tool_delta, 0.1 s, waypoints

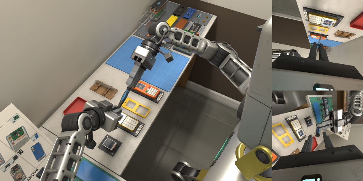R 1 554 461, -45 58 -69, -32 -82 -48, 35. L -50 611 384, 43 65 63, -83 1 56, 10. Base. Camera 759, 2 79 61, 100 -3 0

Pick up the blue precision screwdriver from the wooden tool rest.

R500500499 L500500501499500499490 B500500500
